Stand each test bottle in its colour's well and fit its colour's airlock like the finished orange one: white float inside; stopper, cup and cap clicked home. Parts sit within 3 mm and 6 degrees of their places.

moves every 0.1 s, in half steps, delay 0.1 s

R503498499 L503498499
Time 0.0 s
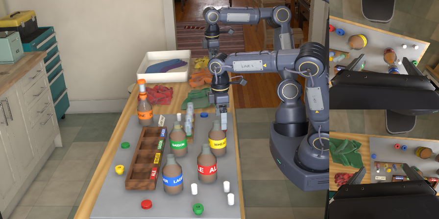C525 R549661703500600500504500400110e626613712 L544681598500600500504500400110e614612563

R503494499 L503494499
R503480499e500482500 L502482501e500482500
R503464499e500464500 L502464501e500464500
R503452499e498456499 L503450499e500456500
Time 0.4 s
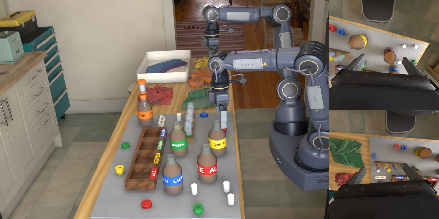C525 R549658703500600500504500400110e626611712 L544678598500600500504500400110e614611563

R502450501e497460501 L503448499e500458500
R502452501e497460501 L502452501e500458500
R503456499e498458499 L502456501e500458500
R503456499e498458499 L503458499e500458500
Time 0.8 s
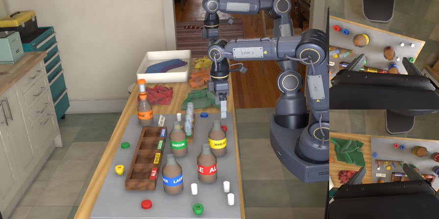C525 R549648703500600500504500400110e626602712 L544668598500600500504500400110e614602563

R503460499e500458500 L503462499e498458499
R503472499e502460501 L503474499e498460499
hold
hold
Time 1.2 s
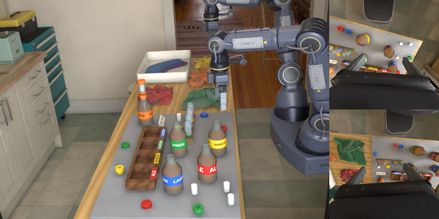C525 R549641703500600500504500400110e626593712 L544661598500600500504500400110e614593563

hold
hold
hold
B500501501
B503504509
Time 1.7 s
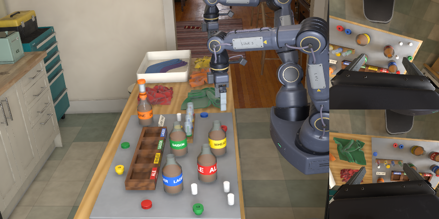C525 R549641703500600500504500400110e626593712 L544661598500600500504500400110e614592563

B507509521
B511514535
B514520545
B517525555
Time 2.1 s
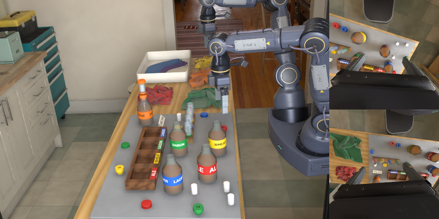C525 R543641693500600500510500401110e619593707 L544661589500600500510500401110e615592557

B520529565
B522531572
B522532574
B523534577
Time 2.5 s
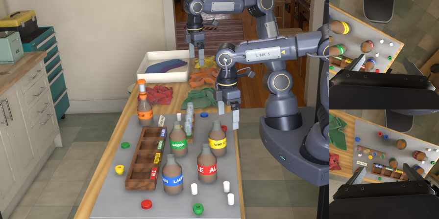C525 R526641660500600500528500404110e599593688 L546661557500600500528500404110e622592540

B522533575
B522531572
B520528565
B517525557
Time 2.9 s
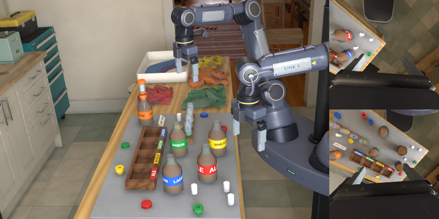C525 R515641616500600500549500413110e579593660 L558661520500600500549500413110e636592521

B514521547
B511515536
B508510524
B503504510
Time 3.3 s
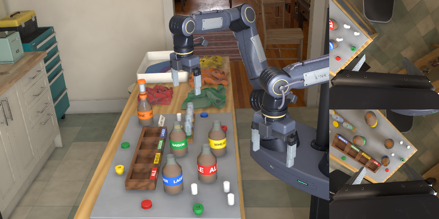C525 R513641587500600500561500421110e570592639 L570661499500600500561500421110e647592510

hold
hold
hold
hold
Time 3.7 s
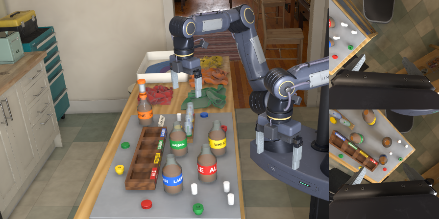C525 R513641584500600500563500422110e570593637 L571661497500600500563500422110e648592509

hold
hold
hold
R498482525500504500500
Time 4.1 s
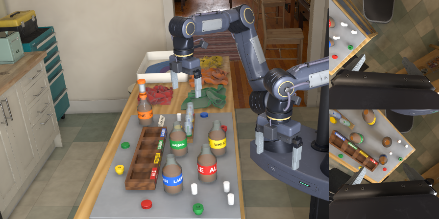C525 R513641584500600500563500422110e569593637 L571661496500600500563500422110e648592509

R492472550500506500487
R488492574500510500500
R483524589500514500472
R483550591500516500500
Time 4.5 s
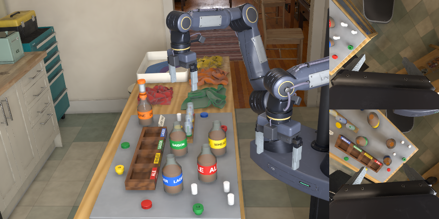C525 R510639595500600500558500418101e573592639 L571661496500600500563500422110e648592509

R485564584500514500472
R487574578502514501500
R489580572501516503490
R489586566499516502500
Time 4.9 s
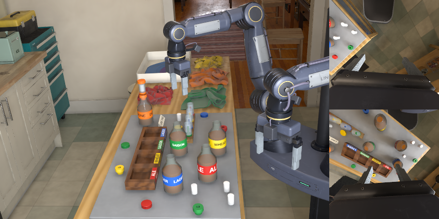C525 R507654613501600500549500413059e579591641 L571661497500600500563500422110e648592509

R491586560500516500500
R491590558500516500500
R491592554502514501500
R493592554502514501500
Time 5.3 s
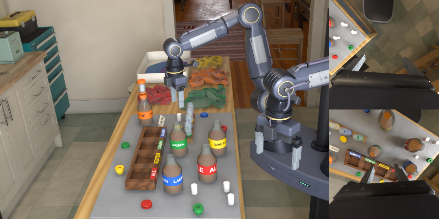C525 R504673626500600500538499407058e578591640 L571661497500600500563500422110e648592509

R493590553499514502500
R493580548499512502500
R495566542502508501500
R496536524502504501500
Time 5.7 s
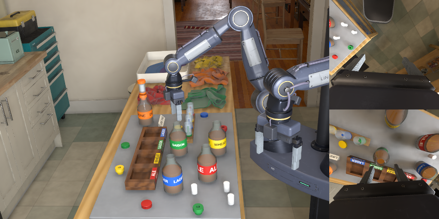C525 R502692637500600500529500404058e570593639 L571661497500600500563500422110e648592509

R501512509
hold
hold
hold
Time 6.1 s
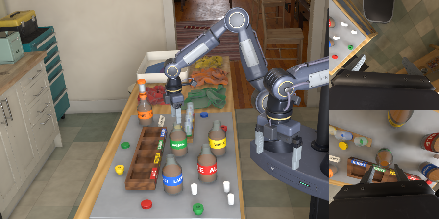C525 R501695639500600500528500404058e567594639 L571661497500600500563500422110e648592509

hold
hold
hold
R504496499
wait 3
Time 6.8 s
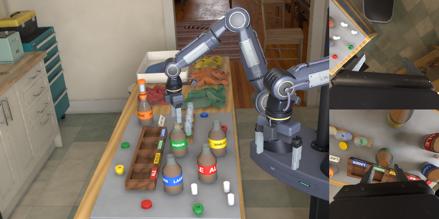C525 R502695639500600500528500404058e568594639 L571661497500600500563500422110e648592509

R504522501
R504542501
R504548501
R504538501
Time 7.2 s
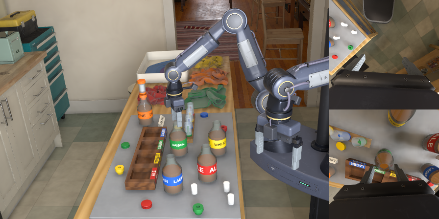C525 R502701639500600500528500404058e565595639 L571661497500600500563500422110e648592509

R504520501
hold
hold
R502498501497500501464
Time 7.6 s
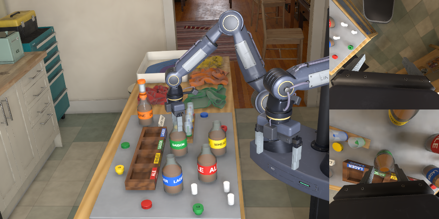C525 R502705639500600500528500404058e562596639 L571661497500600500563500422110e648592509

hold
R502498501500500500500
hold
hold
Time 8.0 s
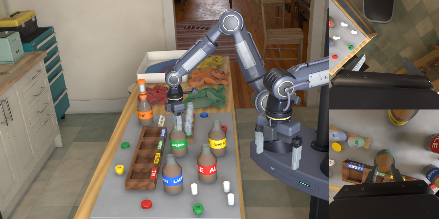C525 R502705639500600500528500404035e562596639 L571661497500600500563500422110e648592509

hold
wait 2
R500468500
R493436502
R475412505
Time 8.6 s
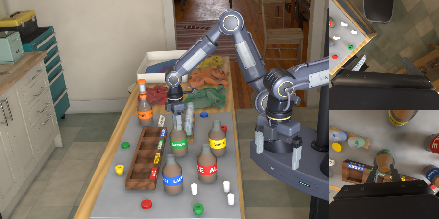C525 R502704639501600500528500404035e563595639 L571661497500600500563500422110e648593509

R455410508
R429432512
R411464515
R403500519
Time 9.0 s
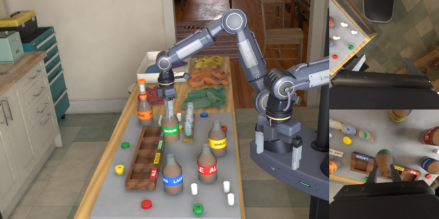C525 R492687641501600500528500404035e563595639 L571661497500600500563500422110e648592509

R407518520
R430522515
R453516510
R477506505
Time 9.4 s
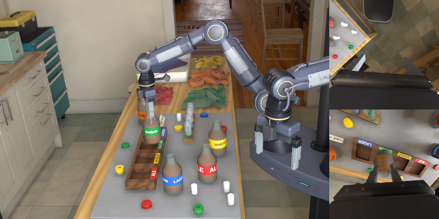C525 R473690644501600500528499404035e546604637 L571661497500600500563500422110e648592509

R493498502
hold
hold
hold
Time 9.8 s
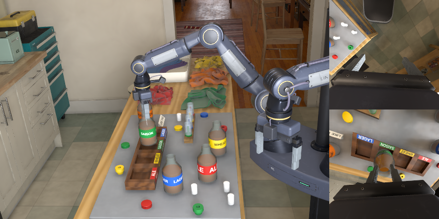C525 R469692645500600500528500404035e543606637 L571661497500600500563500422110e648592509

R502512501
R500532500
R503540499
R503532499
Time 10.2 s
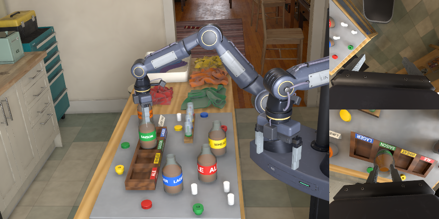C525 R469697645500600500528500404035e541607637 L571661497500600500563500422110e648592509

R504514499
R504502499
hold
hold
R502498501500500500523
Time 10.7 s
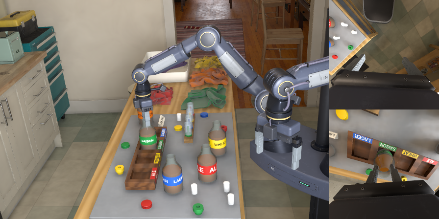C525 R469701645500600500528500404035e540608637 L571661497500600500563500422110e648592509

hold
hold
hold
R504500499
hold
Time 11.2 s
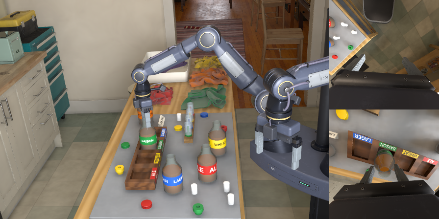C525 R469701645500600500528500404058e540609637 L571661497500600500563500422110e648592509

hold
hold
R507468498
R518440497500502500500
R548432495501504498500
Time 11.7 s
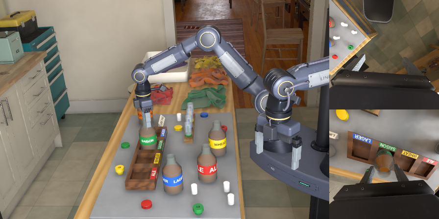C525 R469699645500600500528500404058e540608637 L571661497500600500563500422110e648592509

R582444489502504494500
R599462486502504492500
R606476484502506492500
R609488483501506492500
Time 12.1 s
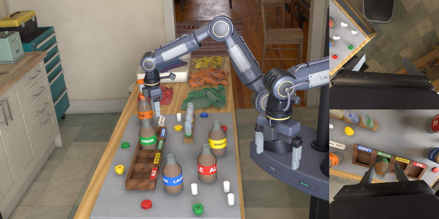C525 R483687643503600501525500403058e554599637 L571661497500600500563500422110e648592509

R611492484501506492500
R611498484501506492500
R611502484502506492500
R611508484502506492500
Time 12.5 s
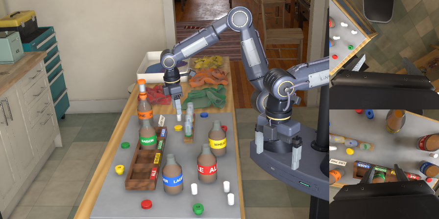C525 R506686639508600502521500402058e572592639 L571661497500600500563500422110e648592509

R606512484501506492500
R606518484501504492500
R604524484501504492500e566496498
R590528488500504494500
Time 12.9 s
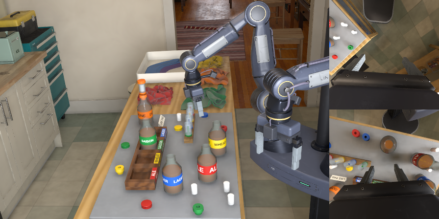C525 R529689636514599503517500401058e588591641 L571661497500600500563500422110e648592509

R575530491499504496500
R542520495
R517508499
R504500501501500498500
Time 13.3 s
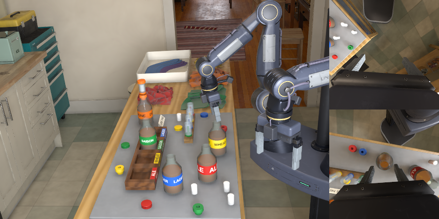C525 R544695634516599502515500401058e597590641 L571661497500600500563500422110e648593509

hold
hold
hold
R502522501
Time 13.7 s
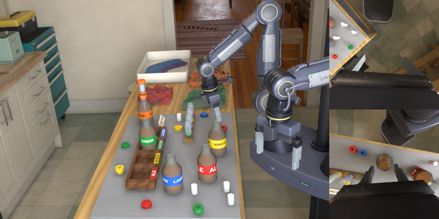C525 R544695634517598503515500401058e597590641 L571661497500600500563500422110e648593509

R502544501
R502550501
R500540500
R502522501
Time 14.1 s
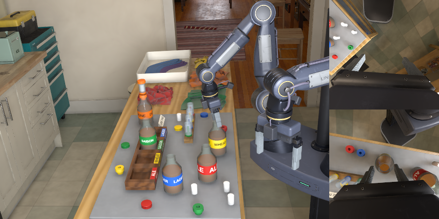C525 R544702634517598503515500401058e590590640 L571661497500600500563500422110e648593509

R502506501
hold
R503498499499500502464
hold
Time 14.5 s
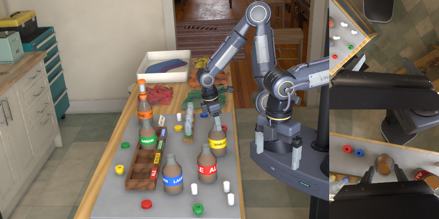C525 R544705634517598503515500401058e587590640 L571661497500600500563500422110e648593509

R502498501500500500500
hold
hold
hold
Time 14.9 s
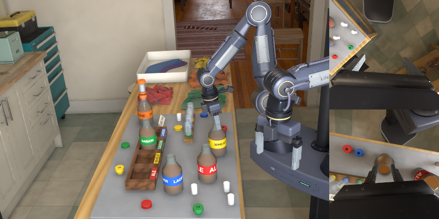C525 R544705634517598503515500401035e587590640 L571661497500600500563500422110e648593509

hold
hold
R488470498
R470444494
R441436487
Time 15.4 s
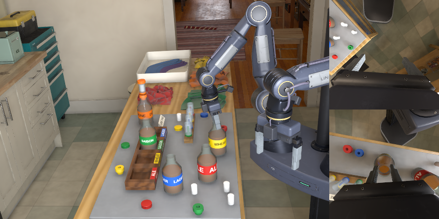C525 R543703634518598503514500401035e588590640 L571661497500600500563500422110e648593509

R416440481
R397454479
R394466478
R394476478
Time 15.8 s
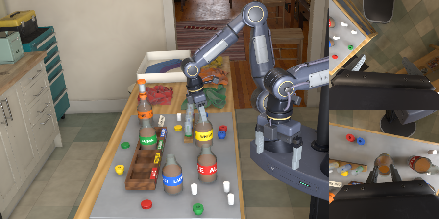C525 R527692630518598502514500401035e581591640 L571661497500600500563500422110e648593509

R396482478
R396486478
R394488478
R394492478
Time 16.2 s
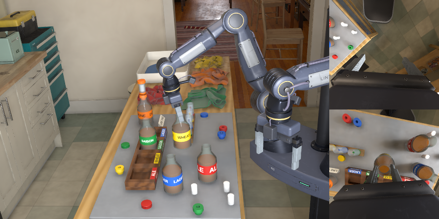C525 R503688625518598502514500401035e562595637 L571661497500600500563500422110e648593509

R390498477
R394504476
R400508478
R420508482
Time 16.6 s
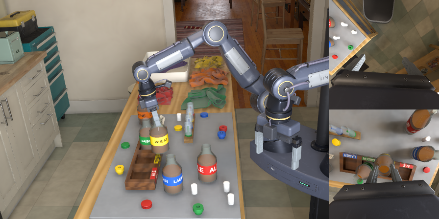C525 R480689620518598503515500401035e542605632 L571661497500600500563500422110e648593509

R445508488
R470502494
R490496499
hold
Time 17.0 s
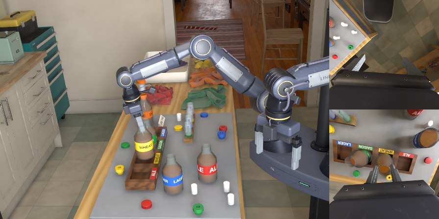C525 R466692617517598502515500401035e531614627 L571661497500600500563500422110e648592509

hold
hold
R502514501
R502532501
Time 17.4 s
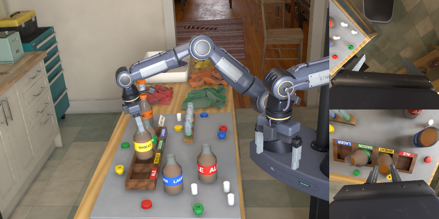C525 R466692617517599502515500401035e531614627 L571661497500600500563500422110e648592509

R504540501
R503530499
R503516499
hold
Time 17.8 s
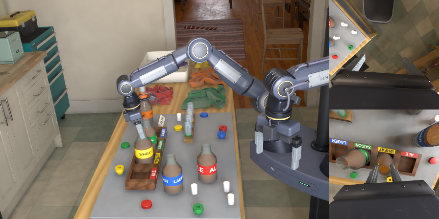C525 R465701617517598502515500401035e529616627 L571661497500600500563500422110e648592509

R504496501
hold
R504500501500500500523
hold
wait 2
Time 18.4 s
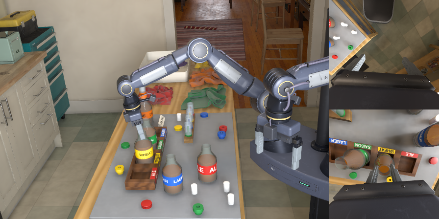C525 R466701617517599502515500401035e529617627 L571661497500600500563500422110e648592509

hold
hold
hold
hold
R501466498499502502500
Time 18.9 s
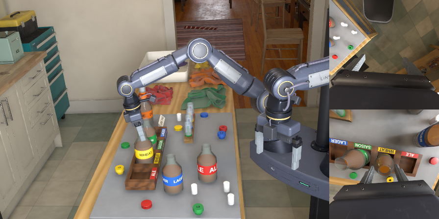C525 R466701617517598502515500401058e529617627 L571661497500600500563500422110e648592509

R493438496499504504500
R465438486499514510500
R433460474499524516500
R420504469500530519500
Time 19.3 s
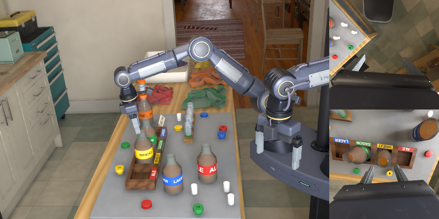C525 R460691615512599501507500400058e530616627 L571661497500600500563500422110e648592509

R419544471502530520500
R432574478502530520500
R445588482503530522500
R461594489503530522500
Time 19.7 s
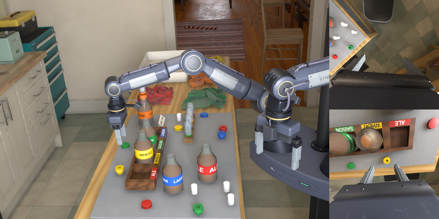C525 R444701610498600500485500401058e522626621 L571661497500600500563500422110e648593509

R473598493504530520500
R486592498505524518500e485524489
R496576501504518514500e490518492
R501542503502510507500e493512496
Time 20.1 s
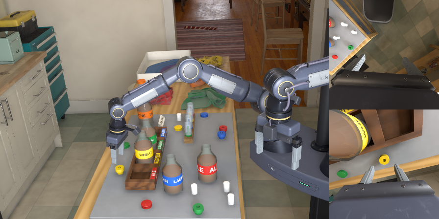C525 R438721608486599505466500406058e518632617 L571661497500600500563500422110e648592509

R502516501501504503500
hold
hold
hold
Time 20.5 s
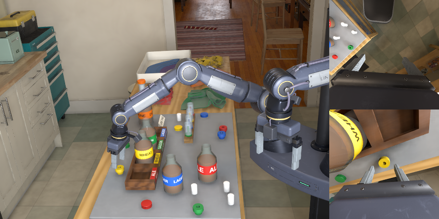C525 R438726608484598506463500407058e517633617 L571661497500600500563500422110e648592509

hold
R504516499
R505534497
R504540499
R503532499
